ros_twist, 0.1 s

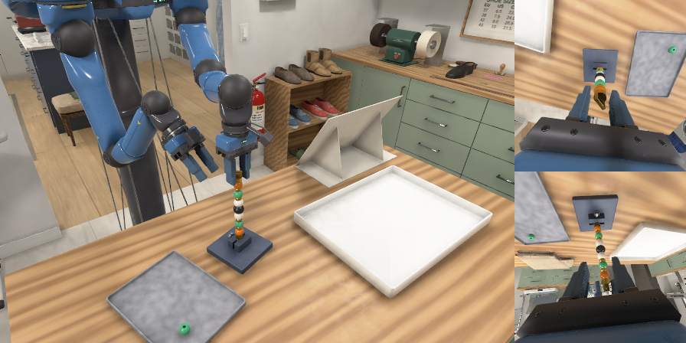R 555 -148 241, 66 15 -73, -22 98 0, 42. L 651 -127 258, 0 0 -100, -9 -100 0, 35. Base. Camera 1186 -654 730, -57 64 -52, 75 66 0

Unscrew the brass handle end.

right_twist: {linear: {x: 0.000, y: 0.000, z: 0.000}, angular: {x: 0.00, y: 0.00, z: 0.00}}
right_gripper: {position: 0.042}
left_twist: {linear: {x: -0.004, y: 0.005, z: -0.003}, angular: {x: -0.01, y: -0.01, z: -0.09}}
left_gripper: {position: 0.012}
cmd_vel: {linear: {x: 0.000, y: 0.000}, angular: {z: 0.00}}
